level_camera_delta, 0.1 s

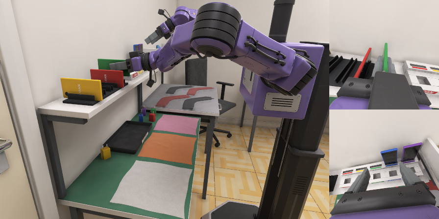R -78 41 1163, -79 59 14, 20 5 98, 84. L -197 127 810, -96 17 20, 21 0 98, 13. Base. Camera 1254, 1 35 94, 100 -2 0

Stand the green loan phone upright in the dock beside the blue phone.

R508502489483497495500 L517477497500500500487 B500500500
